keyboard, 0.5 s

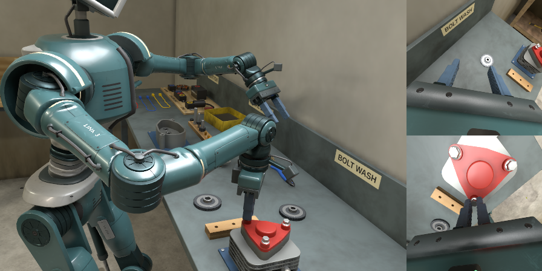R 128 479 732, -1 100 1, -29 1 -96, 12. L 255 358 1078, 54 71 -46, -65 1 -76, 60. Base. Camera 606, 2 37 93, 100 -5 0

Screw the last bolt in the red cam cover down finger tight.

R> d1 e30 j1 x12
